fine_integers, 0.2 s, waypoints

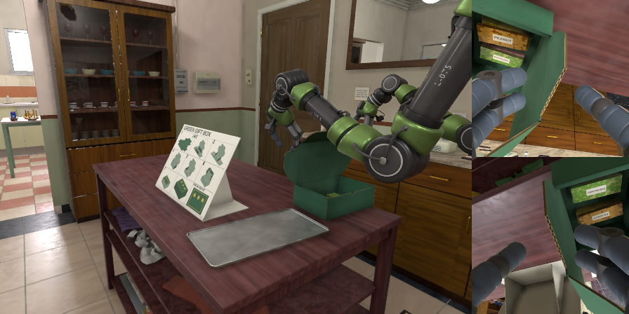R 624 -177 242, 11 46 -88, -97 25 1, 40, tips 0 -29 146, 12 28 147, -12 28 146. L 618 184 242, 12 -45 -88, 96 27 -1, 40, tips 0 29 146, 12 -28 147, -12 -28 147. Base. Camera -118 848 431, 83 -51 -24, -53 -85 1
62396,-17696,24192,-16712,21551,4275,3991,0,-2920,14552,1151,2791,14665,-1152,2770,14638,61803,18382,24218,16415,21784,-4145,4049,0,2943,14569,1151,-2811,14668,-1152,-2822,14664,0,0,0

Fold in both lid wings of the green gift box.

62251,-17640,23735,-16572,21469,4112,3994,0,-2914,14556,1151,2801,14659,-1151,2850,14627,62080,18008,23756,16505,21604,-3974,4035,0,2958,14569,1152,-2785,14665,-1151,-2813,14697,-3,-1,1
